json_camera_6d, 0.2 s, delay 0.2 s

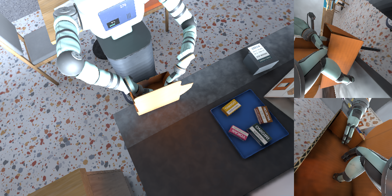R 20 0 964, 13 46 88, 99 -6 -12, 50, tips 11 9 104, 17 73 105, 4 71 105. L 154 -57 967, 26 72 64, 93 -37 3, 62, tips 13 -7 105, 18 -84 104, 3 -79 105. Base. Camera 1682, -12 -38 -92
{"right": {"position": [0.020, 0.000, 0.964], "rotation": [0.001, -0.887, 0.462, 0.991, -0.060, -0.116], "gripper": 0.050, "thumb": [0.011, 0.009, 0.104], "index": [0.017, 0.073, 0.105], "middle": [0.004, 0.071, 0.105]}, "left": {"position": [0.154, -0.057, 0.967], "rotation": [-0.260, -0.587, 0.767, 0.929, -0.368, 0.033], "gripper": 0.062, "thumb": [0.013, -0.007, 0.105], "index": [0.018, -0.084, 0.104], "middle": [0.003, -0.079, 0.105]}, "base": [0.000, 0.000, 0.000]}

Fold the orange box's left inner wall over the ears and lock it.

{"right": {"position": [0.019, 0.005, 0.974], "rotation": [0.001, -0.888, 0.459, 0.992, -0.056, -0.109], "gripper": 0.051, "thumb": [0.012, 0.008, 0.105], "index": [0.018, 0.072, 0.106], "middle": [0.004, 0.072, 0.105]}, "left": {"position": [0.157, -0.053, 0.971], "rotation": [-0.264, -0.607, 0.749, 0.929, -0.370, 0.027], "gripper": 0.057, "thumb": [0.013, -0.006, 0.104], "index": [0.018, -0.077, 0.105], "middle": [0.003, -0.074, 0.105]}, "base": [0.000, 0.000, 0.000]}
